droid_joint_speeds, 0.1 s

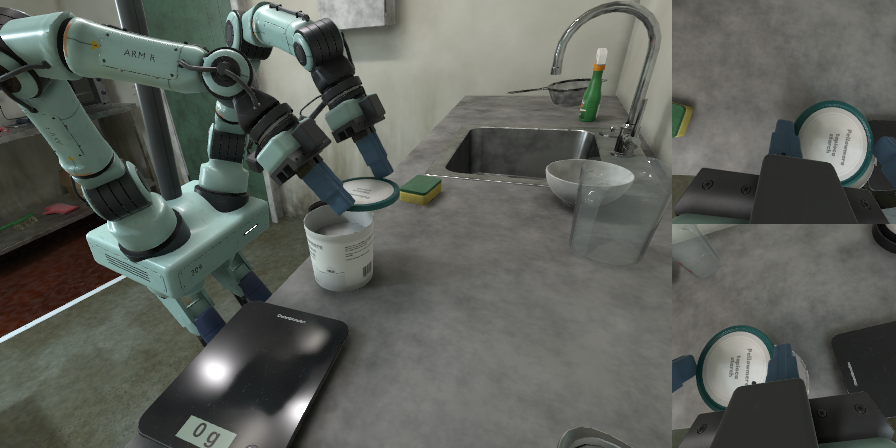R joints 34 11 52 100 -55 37 41, 487 -180 1061, 66 5 -75, 1 -100 -5, 0. L joints -48 33 -20 73 -25 52 34, 495 -43 1060, 49 -8 -87, -7 -100 5, 0. Torso joints 292. Camera 713 -594 1284, -44 76 -48, 89 46 -9

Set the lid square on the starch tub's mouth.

[0.22, -0.19, -0.07, 0.20, 0.34, -0.28, -0.33, 1.00, -0.11, 0.04, -0.01, 0.11, -0.05, -0.09, 0.15, 1.00, 0.000]
